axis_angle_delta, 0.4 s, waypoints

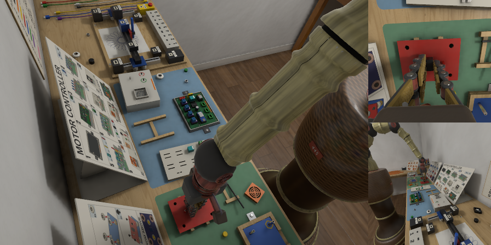R 628 66 44, 1 0 -100, -99 -12 -1, 13. Base. Camera 788 252 755, -24 -54 -81, -96 28 10

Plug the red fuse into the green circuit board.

position: 0.0 -0.1 -0.4; rotation: -0.86 0.51 -0.04 0.2; gripper: 2.8
